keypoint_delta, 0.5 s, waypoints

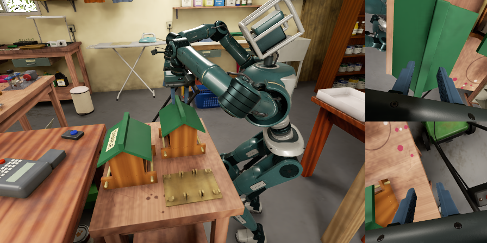R -96 340 987, -26 97 -1, -3 0 100, 36. L -19 332 744, -2 99 13, -99 0 -16, 40. Base. Camera 560, -1 50 87, 100 2 0

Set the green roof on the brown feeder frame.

R500500500 L504437478 B500500500
